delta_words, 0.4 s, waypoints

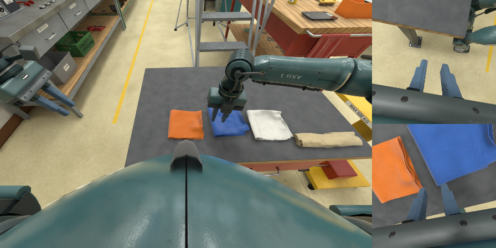R 121 404 316, -6 100 -1, 99 6 -9, 27. L -357 309 281, 42 91 0, 0 0 -100, 26. Base. Head 0 54. Camera 1298, 0 81 58, 100 0 0

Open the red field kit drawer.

R right 0 tipaway 0 L right 1 tipaway 0 B436447436
